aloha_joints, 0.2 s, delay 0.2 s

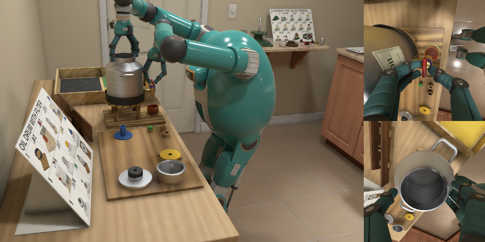R joints 120 34 -68 70 107 -106 -150, 480 -5 295, 1 -1 -100, -82 -58 0, 109, tips 0 -64 145, 12 62 147, -12 62 146. L joints 109 39 -67 117 -85 95 -80, 357 -4 180, 20 0 -98, -98 3 -20, 14, tips 0 16 146, 12 -15 147, -12 -15 147. Torso joints 473. Base. Camera 674 1483 683, -27 -87 -42, -96 28 4
[1.904, 0.679, -1.171, 2.039, -1.487, 1.662, -1.389, 0.11, 0.000, 0.016, 0.146, 0.012, -0.015, 0.147, -0.012, -0.015, 0.147, 2.086, 0.594, -1.191, 1.218, 1.868, -1.858, -2.616, 0.87, 0.000, -0.064, 0.145, 0.012, 0.062, 0.147, -0.012, 0.062, 0.146, 0.473, 0.000, 0.000, 0.000]

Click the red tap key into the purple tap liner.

[1.930, 0.692, -1.143, 2.030, -1.445, 1.685, -1.399, 0.13, 0.000, 0.018, 0.146, 0.012, -0.017, 0.147, -0.012, -0.018, 0.147, 2.120, 0.595, -1.193, 1.181, 1.887, -1.884, -2.631, 0.86, 0.000, -0.063, 0.145, 0.012, 0.063, 0.146, -0.012, 0.063, 0.146, 0.473, 0.000, 0.000, 0.000]
